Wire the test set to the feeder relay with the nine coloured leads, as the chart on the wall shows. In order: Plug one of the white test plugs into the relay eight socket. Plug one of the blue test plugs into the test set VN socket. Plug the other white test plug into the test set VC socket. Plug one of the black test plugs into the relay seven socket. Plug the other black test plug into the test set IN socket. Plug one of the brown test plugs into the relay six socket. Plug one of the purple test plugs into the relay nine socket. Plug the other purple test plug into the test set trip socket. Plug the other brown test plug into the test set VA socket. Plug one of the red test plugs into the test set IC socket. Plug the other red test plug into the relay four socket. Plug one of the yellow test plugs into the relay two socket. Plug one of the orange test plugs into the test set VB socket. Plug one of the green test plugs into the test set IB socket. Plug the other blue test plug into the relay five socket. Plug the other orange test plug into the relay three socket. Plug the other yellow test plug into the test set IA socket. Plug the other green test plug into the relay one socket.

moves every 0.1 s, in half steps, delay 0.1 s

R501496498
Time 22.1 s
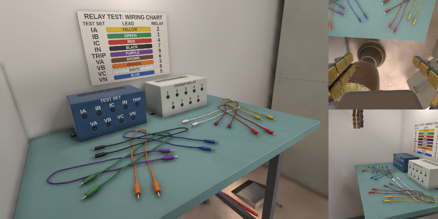C518 R575474373500600500580500560132e587374272

B503499500
B510496500
B520492500
R499500504 B529488500
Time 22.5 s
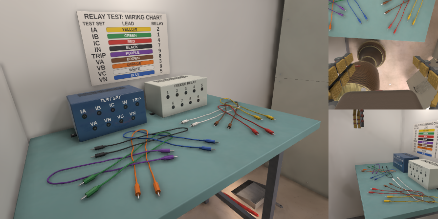C518 R575473375500600500580500560132e586374274

B536486500
B538485500
B536485500
B531487499
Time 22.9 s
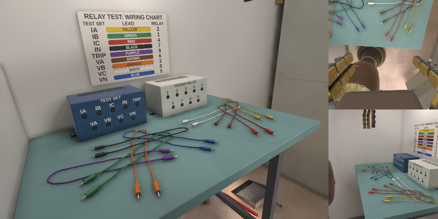C518 R570474391500600500580500560132e583374288

B523491499
B512496500
hold
hold
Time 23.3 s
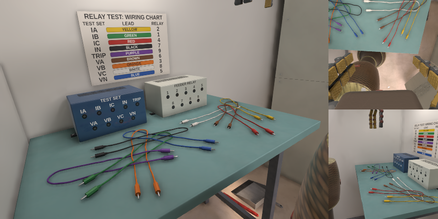C518 R568474399500600500580500560132e580373297

hold
hold
hold
hold
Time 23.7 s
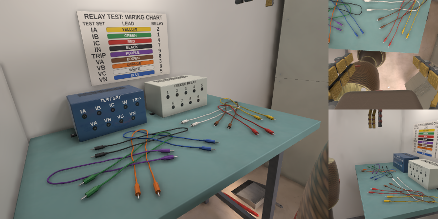C518 R568474398500600500580500560132e580374297

hold
hold
R485500494500500500460
R468512496500496500460
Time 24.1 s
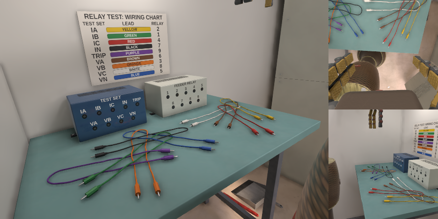C518 R568474398500600500580500560132e580374297

R442544501500482500460
R428576508500466500500
R422604515500446500500
R429614521501434502500
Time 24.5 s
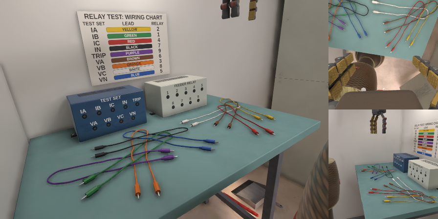C518 R556485399501600499570500572129e577375302

R438622523501426502460
R446622525501424502460
R449624530501424502460
R452624533501426502460
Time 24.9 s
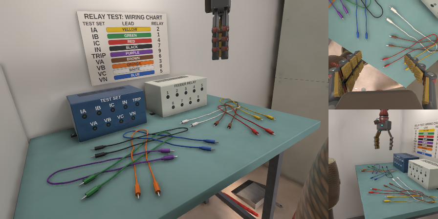C518 R544509405501600499526501597096e571381318

R456626536501424502460
R459626539501424502460
R460626541501426502500
R464622544503430503500
